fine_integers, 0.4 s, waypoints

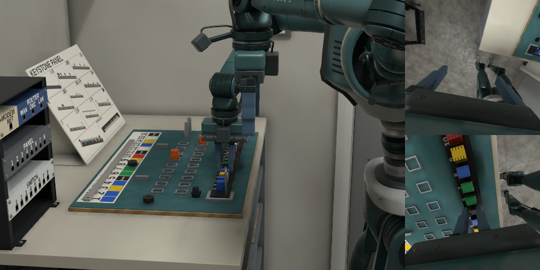R 390 -167 922, 1 -1 -100, -100 0 -1, 18. L 292 297 1180, 0 0 -100, 0 -100 0, 110. Base. Camera 216 1381 1487, 14 -95 -30, -99 -14 -2
38976,-16744,92156,-22182,22215,-191,1793,29189,29735,118050,31414,22,11,11000,0,0,0

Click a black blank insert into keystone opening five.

38960,-16793,90808,-22184,22221,-203,40,29206,29725,118047,31412,23,10,11000,-1,-12,0
